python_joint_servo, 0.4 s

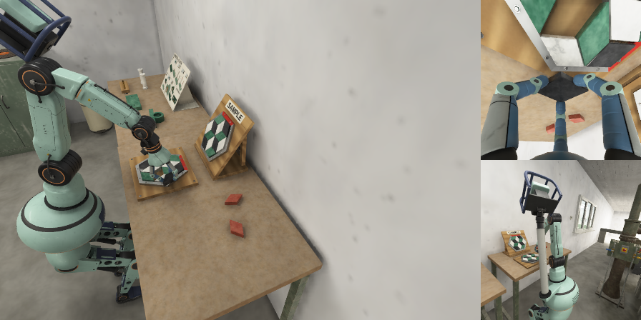R joints 22 -5 124 7 37 -32, 359 -139 81, 22 -8 -97, 97 12 20, 48, tips 0 -31 146, 28 15 146, -29 16 147. Torso joints 151. Base. Camera 282 -1029 871, 33 70 -63, 92 -40 3
arm.servo_j([0.375, -0.095, 2.168, 0.116, 0.653, -0.552])
arm.gripper.move(0.048)
arm.move_thumb(0.000, -0.031, 0.146)
arm.move_index(0.028, 0.015, 0.146)
arm.move_middle(-0.029, 0.016, 0.147)
torso.move(0.151)
base.move(0.000, 0.000, 0.000)

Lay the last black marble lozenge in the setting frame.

arm.servo_j([0.199, -0.134, 2.195, 0.041, 0.821, -0.670])
arm.gripper.move(0.034)
arm.move_thumb(0.000, -0.022, 0.143)
arm.move_index(0.013, 0.011, 0.141)
arm.move_middle(-0.014, 0.009, 0.141)
